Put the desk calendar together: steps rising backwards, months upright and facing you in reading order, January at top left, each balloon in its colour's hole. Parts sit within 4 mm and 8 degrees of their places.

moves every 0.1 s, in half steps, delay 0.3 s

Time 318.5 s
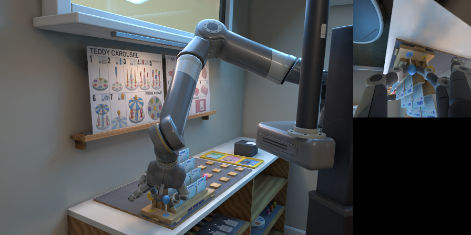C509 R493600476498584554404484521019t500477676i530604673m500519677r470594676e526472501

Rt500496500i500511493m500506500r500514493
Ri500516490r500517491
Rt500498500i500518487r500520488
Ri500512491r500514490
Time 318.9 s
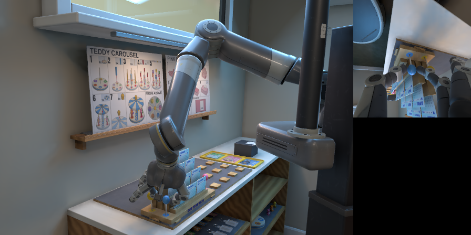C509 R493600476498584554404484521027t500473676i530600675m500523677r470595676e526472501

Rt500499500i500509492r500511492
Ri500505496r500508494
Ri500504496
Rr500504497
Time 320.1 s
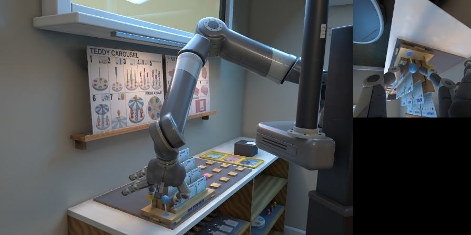C509 R494596473498584554404484521033t500471676i530624657m500527677r470625657e527468499

R542444456t500491500
R542444456m500503500
R540444456
R537448460
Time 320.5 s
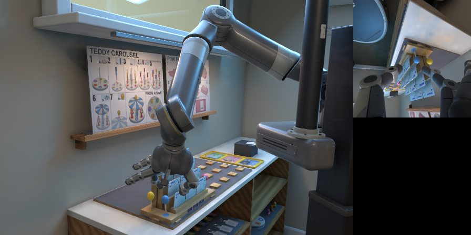C509 R500583464498584554404484521056t500460676i530624657m500539678r470625657e531459494

R529460468
R519472479
R510486489
hold
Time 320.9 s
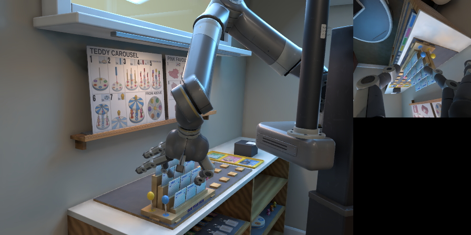C509 R508571454498584554404484521060t500458676i530624657m500540678r470625657e537450488

hold
R500500500
hold
hold
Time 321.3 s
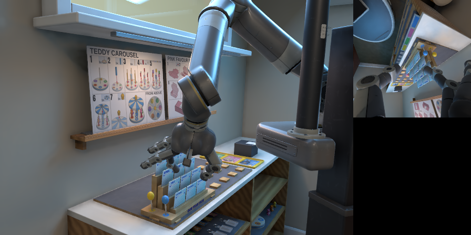C509 R510569452498584554404484521060t500458676i530624657m500540678r470625657e538448487

hold
hold
hold
hold
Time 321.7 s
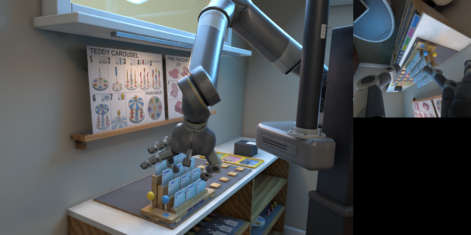C509 R510569452498584554404484521060t500458676i530624657m500540678r470625657e538448486

hold
hold
hold
hold
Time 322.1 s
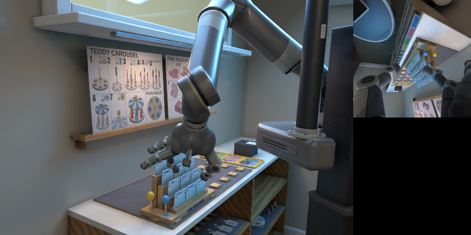C509 R510569452498584554404484521060t500458676i530624657m500540678r470625657e538448486

done
